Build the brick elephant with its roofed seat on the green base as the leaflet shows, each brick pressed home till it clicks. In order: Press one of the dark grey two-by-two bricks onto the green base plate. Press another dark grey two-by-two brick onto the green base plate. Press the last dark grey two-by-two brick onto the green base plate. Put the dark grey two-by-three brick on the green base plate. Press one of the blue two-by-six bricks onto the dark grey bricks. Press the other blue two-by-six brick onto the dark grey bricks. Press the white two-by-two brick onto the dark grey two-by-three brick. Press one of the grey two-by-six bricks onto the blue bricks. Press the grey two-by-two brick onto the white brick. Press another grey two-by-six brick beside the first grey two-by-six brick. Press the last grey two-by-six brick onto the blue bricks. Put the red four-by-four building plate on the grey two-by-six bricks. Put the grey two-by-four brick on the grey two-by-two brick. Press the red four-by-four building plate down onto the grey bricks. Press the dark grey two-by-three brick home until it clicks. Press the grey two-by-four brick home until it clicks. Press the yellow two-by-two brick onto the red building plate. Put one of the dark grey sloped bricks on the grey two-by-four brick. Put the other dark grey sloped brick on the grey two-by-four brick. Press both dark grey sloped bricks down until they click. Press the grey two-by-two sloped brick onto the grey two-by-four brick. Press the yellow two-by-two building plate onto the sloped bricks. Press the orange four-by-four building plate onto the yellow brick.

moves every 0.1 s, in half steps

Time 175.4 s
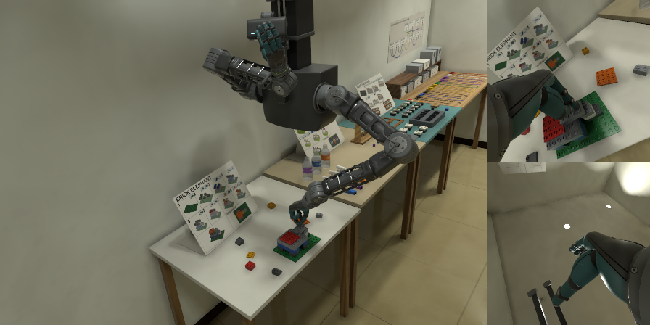C526 R512537569463409519511475404096t515488623i521606624m504606625r487607622e466571644 L538743591500600500573500431000t513458622i524454624m505449625r490459561e627646554

L500520500
L500518500
L500522500t501494498i501498500m500502499
L500528500t502482494i498504498m499508496
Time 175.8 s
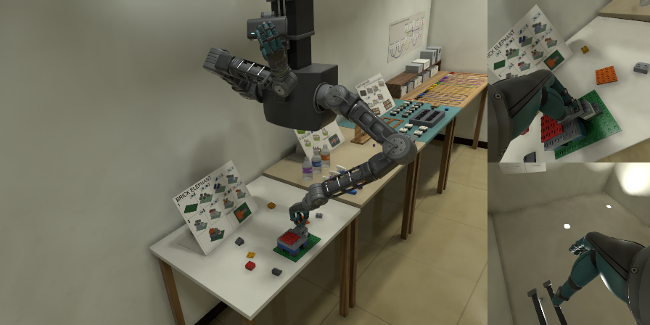C526 R512537569463409519511475404096t515488623i521606624m504606625r487607622e466571644 L538745591500600500573500431000t514458622i524453624m505450625r490459561e626647554

L501534502t504472487i496510494m499513492r500499498
L499540502r500499497
L499542504t504474487i495511494m499515491
L507540502i496507496m498512494r500499497
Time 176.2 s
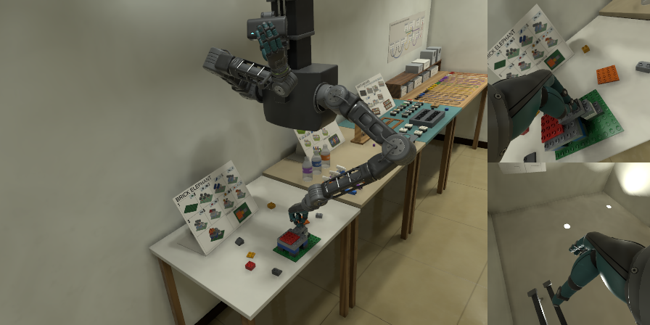C526 R512537569463409519511475404096t515488623i521606624m504606625r487607622e466571644 L537746591499600500573501432000t515454621i523457623m507453623r490458558e625648554

Li496509495
Lt504475488i496511495
hold
L509538502m498512493
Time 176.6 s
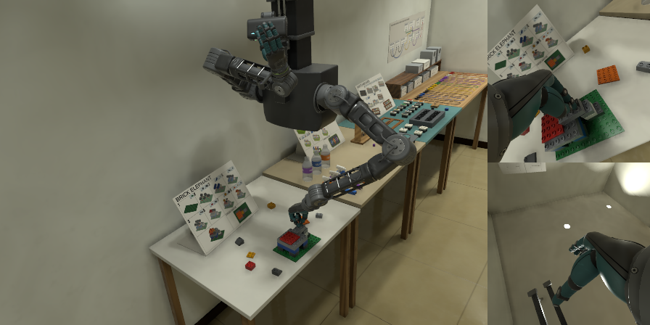C526 R512537569463409519511475404096t515488623i521606624m504606625r487607622e466571644 L537746591498600500573501432000t515454622i523456623m507453623r490457556e626648554

L509530502
L507518502
L507502502t505475487
L505486503m499513493r500500499
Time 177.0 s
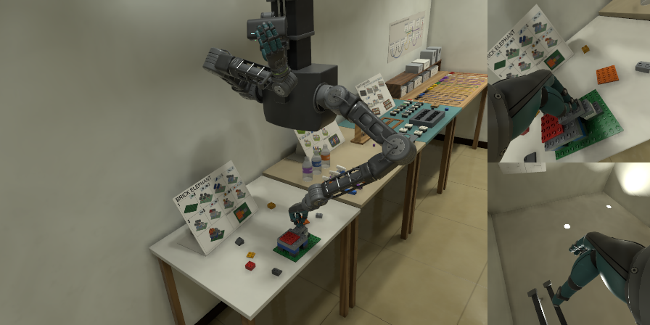C526 R512537569463409519511475404096t515488623i521606624m504606625r487607622e466572644 L537745591499600500573500431000t514452622i523456624m506452624r490457556e626648554

L505466503t504482492i497506497m499509495
L500454500t503485493i498505497m500509495r500500501
L499468498t504480490i497508495m500511493
Lt505479489i498510495m501512493
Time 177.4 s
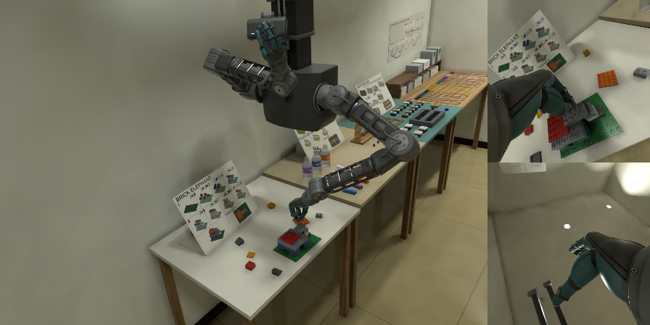C526 R512537569463409519511475404096t515488623i521606624m504606625r487607622e466571644 L538739591500600500573500431000t515451622i523453624m508450625r490457557e628644554

Lt503481490i497509495m497512493
L500500500t502489494i498505498m497508496r500499498
Lt500496497i498501500m498505498
Lt500502500i501499501m499502500r500499498
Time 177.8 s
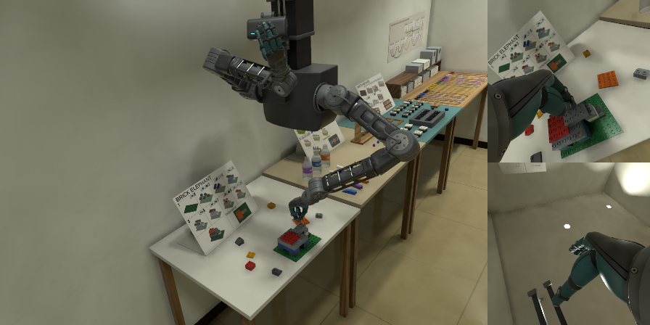C526 R512537569463409519511475404096t515488623i521606624m504606625r487607622e466571644 L538738591500600500573500431000t514451621i523453624m505450625r490456555e628644554

Lt500505500i502497501m500500501
L496498493r500501502
L490490480t500504500m500499500r500502503
L478490463i502496501r500502504
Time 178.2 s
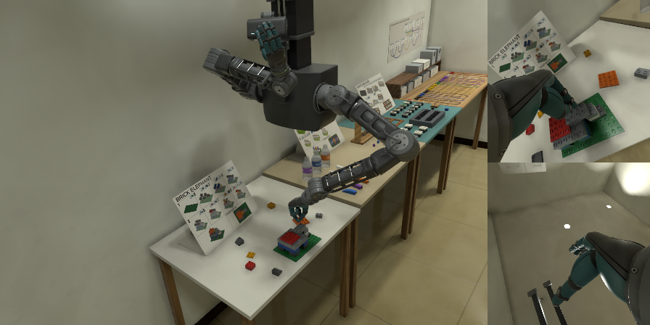C526 R512537569463409519511475404096t515488623i521606624m504606625r487607622e466571644 L537738590500600500573500431000t514454621i524454624m504451625r490457557e628644553

L471502446t499503501i502495502r500501503
L466514441t499504501i503495502m500498501
L466520443i503495502
L474524454i502496501r500500501
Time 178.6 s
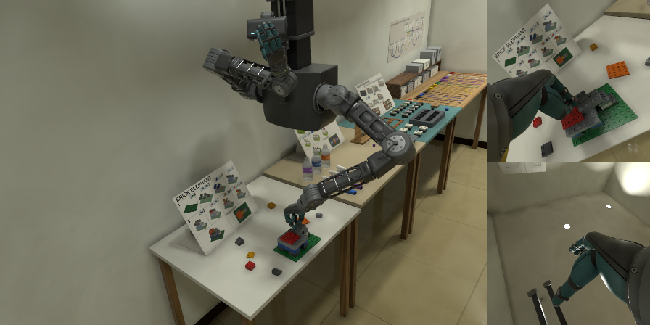C526 R512537569463409519511475404096t515488623i521606624m504606625r487607622e466571644 L531739579500600500573500431000t515455621i526450626m504450625r490458559e624646552

L482528468
L490528482i500499500
L496524493
L500522500
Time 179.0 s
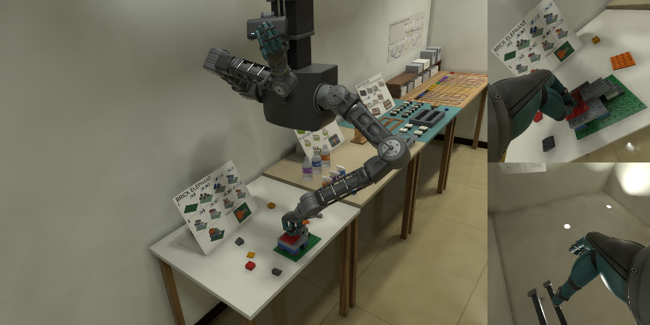C526 R512537569463409519511475404096t515488623i521606624m504606625r487607622e466571644 L529744574500600500573500431000t514457621i525452625m504449626r490458560e620649552

L502522501e491506498
L502522501t499500500m500501500
L499518498
L500518500i501500500m500502500
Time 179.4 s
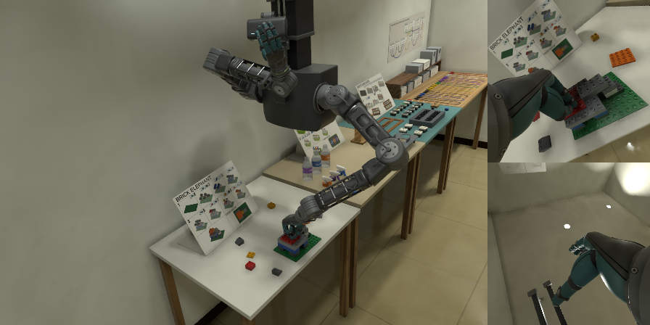C526 R512537569463409519511475404096t515488623i521606624m504606625r487607622e466571644 L528748574500600500573500431000t513457621i525452625m504450625r490458560e619651551

L502522499i501499500m501500500
L505526496i501500500m500500501
L506530498t500496499i499501500m500501500r500501501
L506532498t500495499m500502500
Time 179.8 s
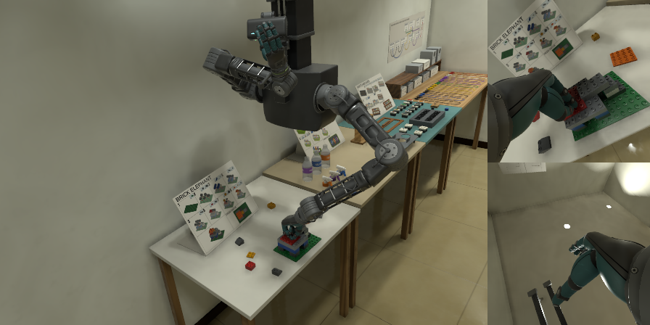C526 R512537569463409519511475404096t515488623i521606624m504606625r487607622e466571644 L528749574499600500573501431000t514458621i525454624m505452624r490458560e618651552

L506534498r500501502
Lt501494500i498502499m500503500r500500501
L506534498t501492499i498503499m500503499
Lt502491499i498504499m500504499
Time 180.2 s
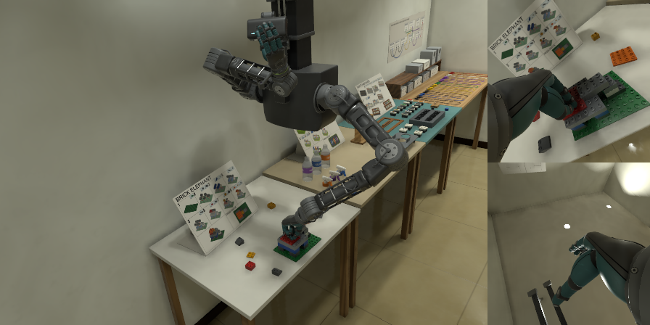C526 R512537569463409519511475404096t515488623i521606624m504606625r487607622e466571644 L528749574499600500573501431000t514456622i525452625m505450625r490459562e619651552

Lt502491498i498505498m500505498r500500499
L504530501t502490497i497506497m501507497
L504520501t502489497
L504506501t502488496i497507497m500508496r500500499
L505490503t502487496i497508497m499509496
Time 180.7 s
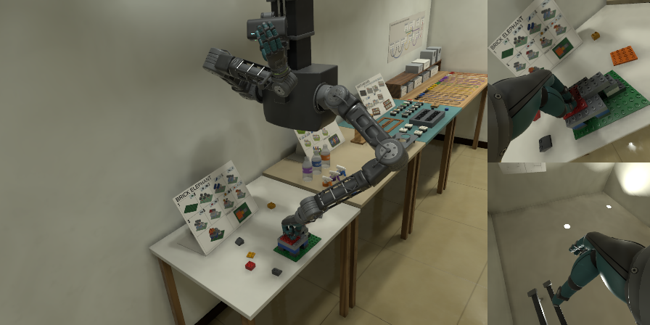C526 R512537569463409519511475404096t515488623i521606624m504606625r487607622e466572644 L528749574499600500573500431000t515454623i525451625m507450625r490459561e619651552

L498482509t502487494i496509496r500499499
L486478515t502487495i496507497m499509495r500499499
L475488522t501495498i498503498m499505497
L471500528t502487495i497507497m498509495
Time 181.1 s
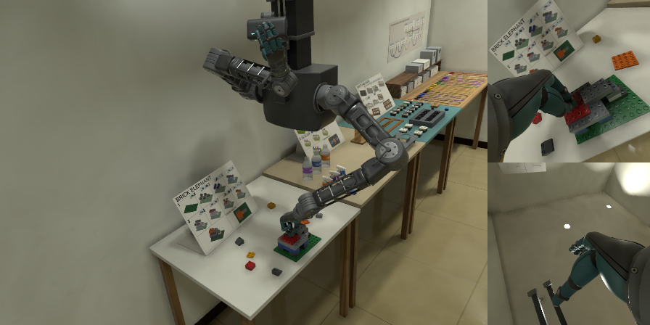C526 R512537569463409519511475404096t515488623i521606624m504606625r487607622e466571644 L526745576500600500573500431000t515454623i524450625m507449626r490458560e618651551

L478508523t502485494i497509496m498510494
L489514512t503482492i497511495m499512493r500500499
L499516502t503484492
L502518499t502488495i498509497m499509495r500499497
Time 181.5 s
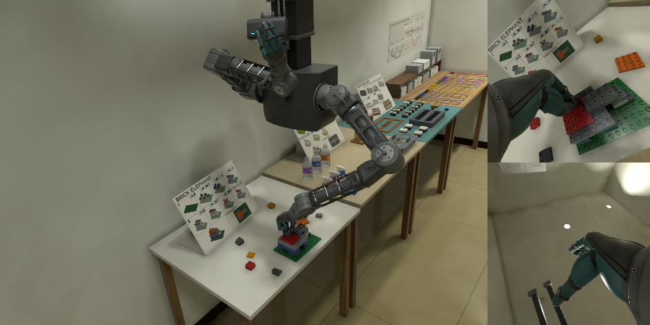C526 R512537569463409519511475404096t515488623i521606624m504606625r487607622e466571644 L523748579500600500573500431000t516453623i525450625m509449626r490458559e615654551

L500518500t501494496i497508497m496508496
L501524498t500494497m497507497
L501530498t502489495i496510496m498510495
L501534496t502487494r500500501
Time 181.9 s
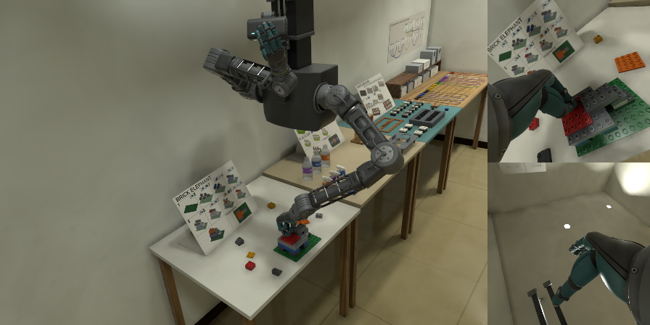C526 R512537569463409519511475404096t515488623i521606624m504606625r487607622e466571644 L523748580500600501573501431000t515454622i524453625m505450626r490457557e615654552

L501536496t502485494i496509496m500511494r500501501
L503536495t503485494i496510496m501511494e490510501
L506534498i497508496m500509496
Lt501490497i498505498m499505498r500500501
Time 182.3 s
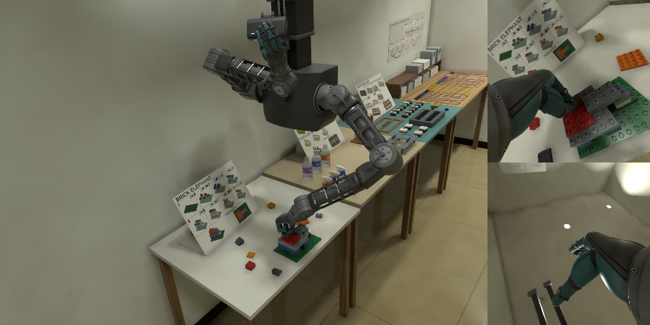C526 R512537569463409519511475404096t515488623i521606624m504606625r487607622e466571644 L522749579499600500573501431000t515453622i524455624m505453623r490458558e614654551

Lt501496499i498502499m501502500r500500502
L511530495t502498500r500501503
L512526498t501496499m501502501
L513516500t501495498
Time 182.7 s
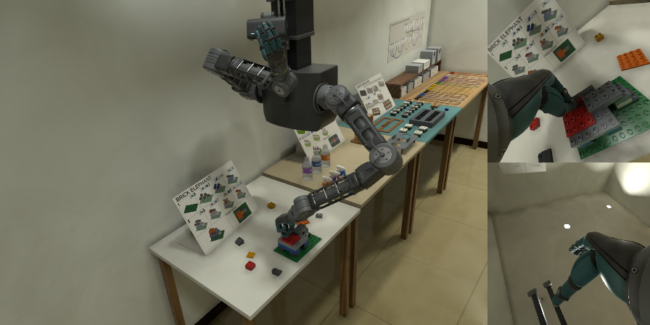C526 R512537569463409519511475404096t515488623i521606624m504606625r487607622e466571644 L522750579498600500573501431000t516453623i524455624m506453623r490459560e614654551

L513502500t501494498i498503499m500503500
L513486500t501493497i498504498m500504499
L509470502i498505498
L500454500t500502501i499500500m500499500
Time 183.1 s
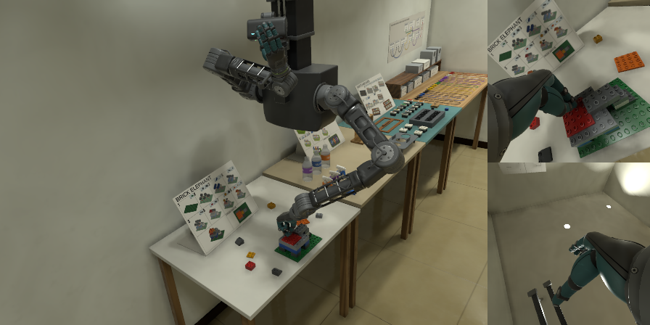C526 R512537569463409519511475404096t515488623i521606624m504606625r487607622e466571644 L524747579500600500573500431000t515453622i524453625m506453625r490459561e616653551

L498460499t500501501i499499500r500500502
L499478498
Lt501499500i499501499m500501499r500500502
Lt500504501i500499500m501500500
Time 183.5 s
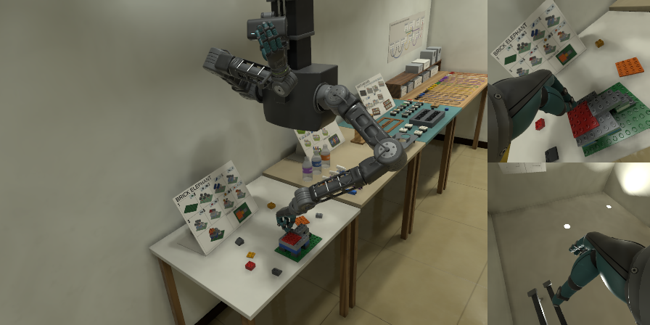C526 R512537569463409519511475404096t515488623i521606624m504606625r487607622e466571644 L523741579500600500573500431000t515453623i524452625m506451625r490459563e617650550

Lt500505500i500498500m500499500
Lt499505501i501498501m500498501r500500501
Lt499504501m499498501
Lt499502500m499499501r500501500
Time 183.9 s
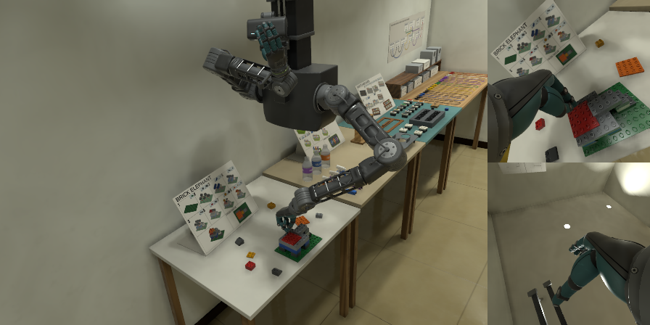C526 R512537569463409519511475404096t515488623i521606624m504606625r487607622e466571644 L523741579500600500573500431000t515453622i525451625m505451625r490459564e617650550

Lt499503500i502496501m499499500r500500499
Lt499509501i503491502m499501498
Lt499523504i503475504m499508486
Lt497541504i497454501m499508467r500500502
Lt496549501i492451497m498502458r500501503
